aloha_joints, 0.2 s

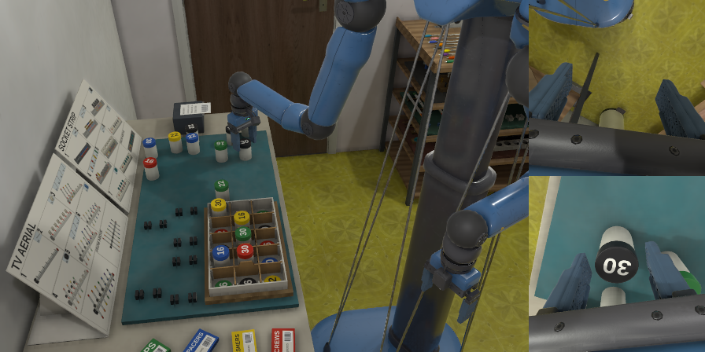R joints 81 11 87 0 -98 3, 145 -634 77, 0 0 -100, 99 11 0, 62. L joints -3 -45 138 0 -93 0, 170 211 117, 0 0 -100, 5 100 0, 94. Torso joints 831. Base. Camera 885 564 1042, -44 -65 -62, -81 58 -3
[-0.052, -0.780, 2.402, 0.001, -1.626, -0.001, 1.00, 1.416, 0.191, 1.512, 0.000, -1.707, 0.047, 0.66, 0.831, 0.000, 0.000, 0.000]

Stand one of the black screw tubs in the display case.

[-0.052, -0.780, 2.402, 0.001, -1.626, -0.001, 1.00, 1.418, 0.188, 1.506, 0.003, -1.692, 0.045, 0.34, 0.831, 0.000, 0.000, 0.000]
